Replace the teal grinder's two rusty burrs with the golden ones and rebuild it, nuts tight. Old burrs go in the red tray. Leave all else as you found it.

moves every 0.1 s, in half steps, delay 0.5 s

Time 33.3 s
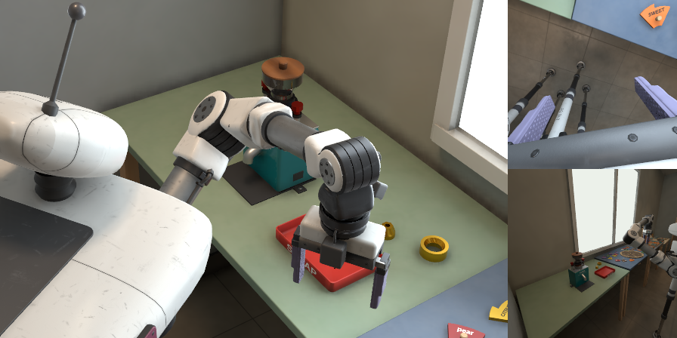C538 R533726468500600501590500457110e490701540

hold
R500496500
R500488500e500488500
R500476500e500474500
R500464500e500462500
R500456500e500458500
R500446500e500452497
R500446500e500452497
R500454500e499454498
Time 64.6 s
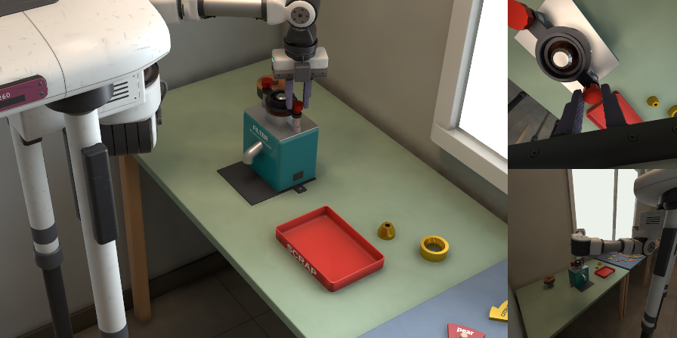C538 R527750629500600500598500521025e437698637

R500500500500380500500
R500500500500380500500
R500500500500380500500
R500500500500380500500
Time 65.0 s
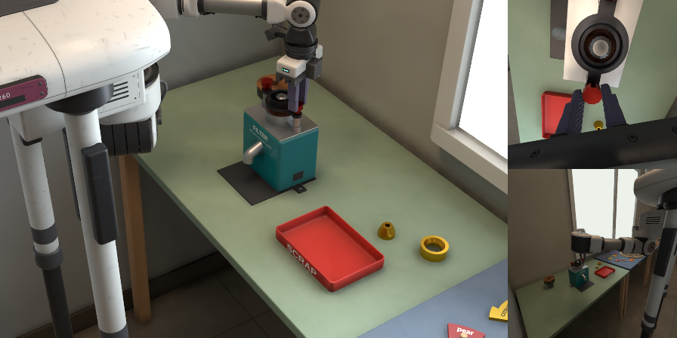C538 R527750629500600500547500588025e437694637

R500500500500380500500
R500500500499380498500
R500500500499380498500
R500500500499380498500e500480494
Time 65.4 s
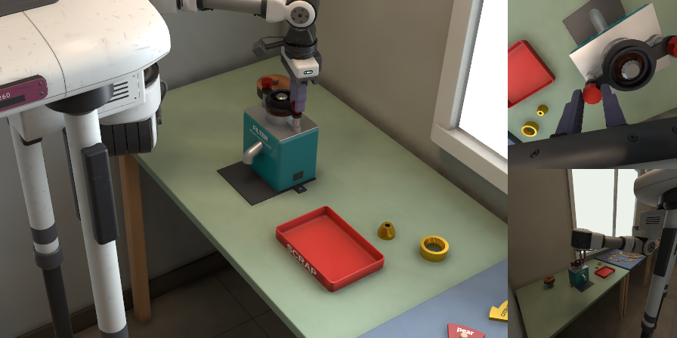C538 R527750629500600500463500593025e437690636

R500498500499380498500
R500500500499380498500
R500500500500386500511
R500500500500424500500
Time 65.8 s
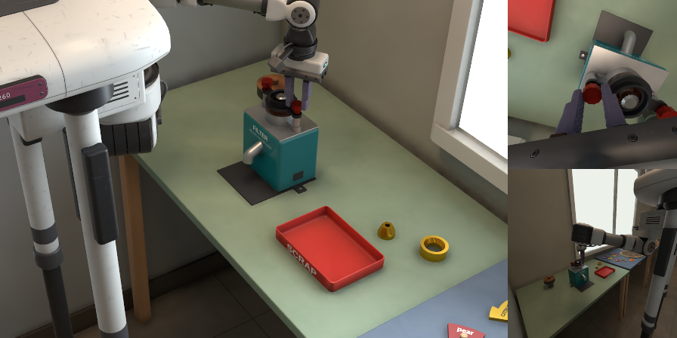C538 R527750629500600500405500532025e437685635

R500500500500466500500
hold
R500498500500498500500
hold
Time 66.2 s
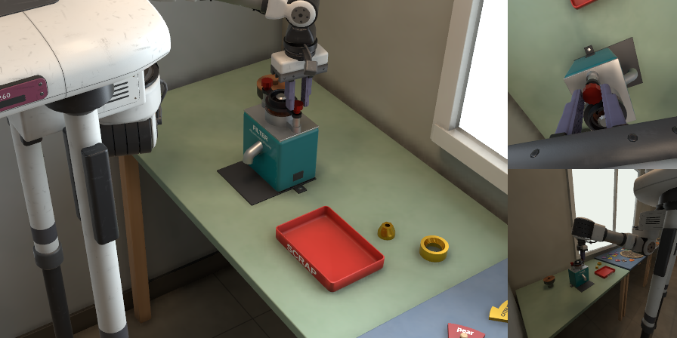C538 R527750629500600500414500449025e437680634

R500500500
hold
hold
hold
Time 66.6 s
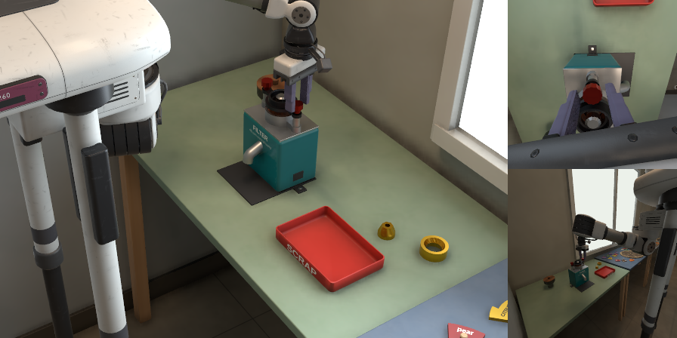C538 R527750629500600500429500429036e438677633

R500500500500548500500
R500500500500596500500
R500500500500618500500
R500500500500620500500e495534510
R500500500500620500500
R500500500502620499500
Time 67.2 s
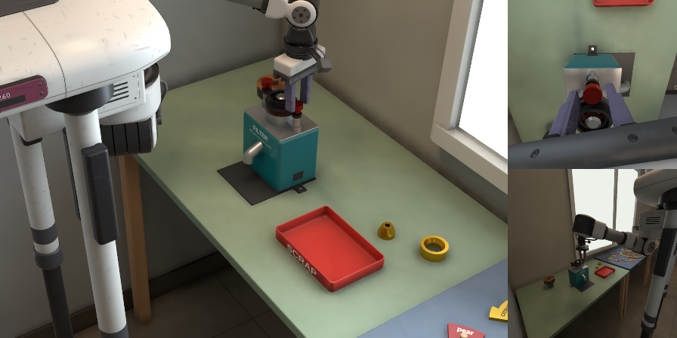C538 R527750629500600500428500431036e438677633

R500500500502620499500
R500500500500620500500
R501500502500620500500
R500502500501620502500
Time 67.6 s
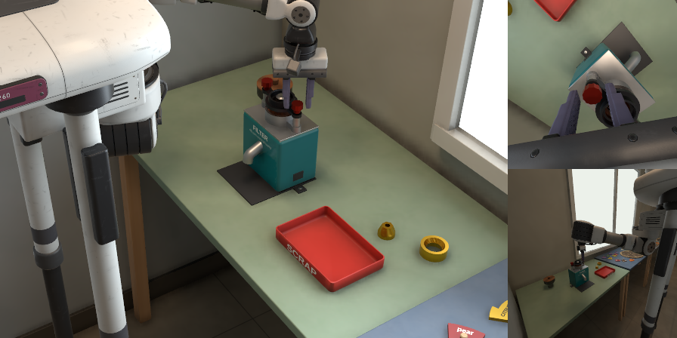C538 R527750629500600500400500508036e437682634

R500500500501620502500e500528506
R500500500500620500500
R500500500500620500500
R500500500500620500500
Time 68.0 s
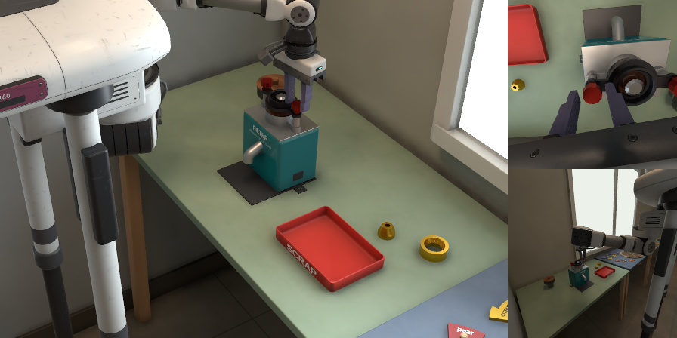C538 R527750629500600500442500581036e437688636

R502500499500620500500
R500500500500620500500
R500500500500620500500
R500500500500620500500
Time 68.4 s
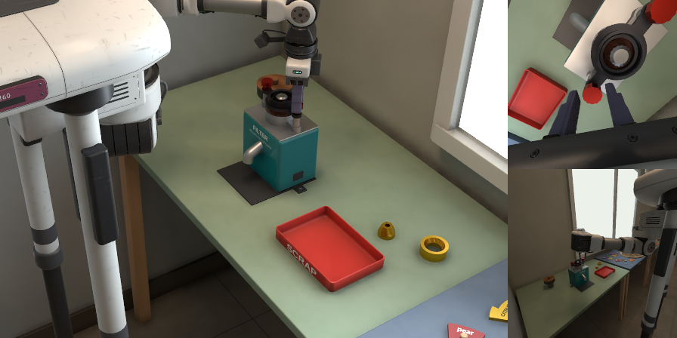C538 R527750629500600500525500597036e437693637

R500500500500620500500
R500500500500620500500
R500500500502620499500
R500500500502620499500
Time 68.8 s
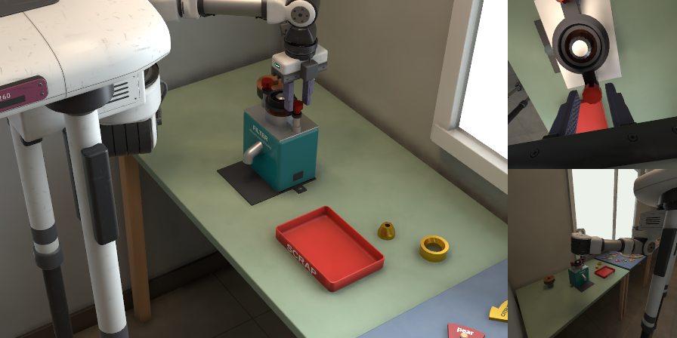C538 R527750629500600500590500544036e437696637

R500500500501620502500e504516502
R500500500501612502464
R500502500500576500500
R500500500500534500500
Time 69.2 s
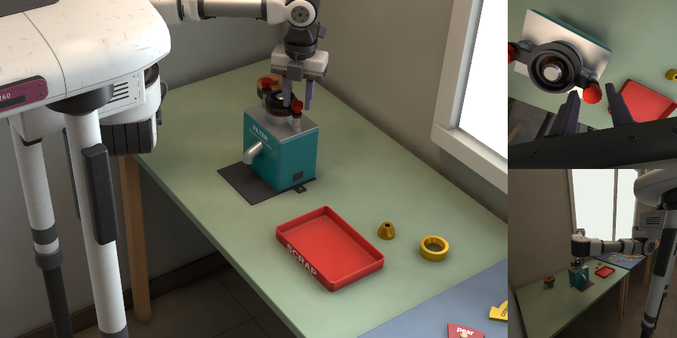C538 R527750629500600500595500470036e437699637

hold
R500500500500502500500
hold
hold
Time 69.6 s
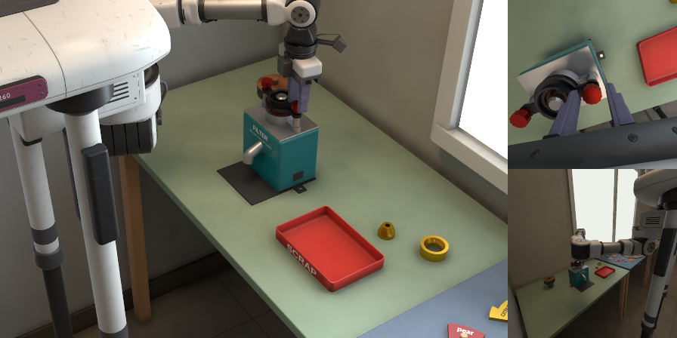C538 R527750629500600500533500406036e438702638

hold
hold
R500500500500452500500
R500500500500402500500
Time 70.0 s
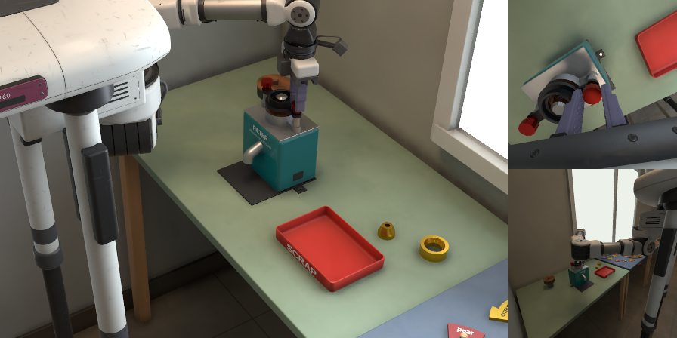C538 R527750629500600500525500403025e438703638

R500500500500380500500
R500500500500380500500
R500500500499380498500
R500500500499380498500
R500500500500380500500
R500500500500380500500
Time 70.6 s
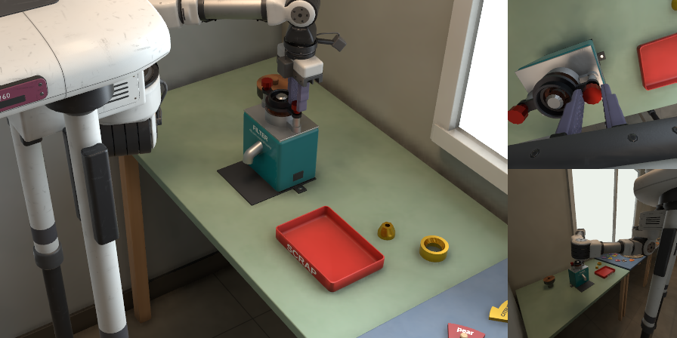C538 R527750629500600500556500417024e437701638

R500500500499380498500e499492498
R500500500499380498500
R500500500500380500500
R500500500500380500500
